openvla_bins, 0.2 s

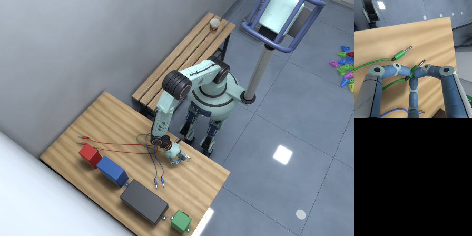R 29 235 1569, 52 55 65, 10 72 -69, 10, tips 0 -14 132, 8 5 129, -12 8 133. Base. Camera 1551, 2 -46 -89

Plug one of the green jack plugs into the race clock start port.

129 127 123 139 125 143 0 128 128 128 128 128 128 128 128 128 128 128 128
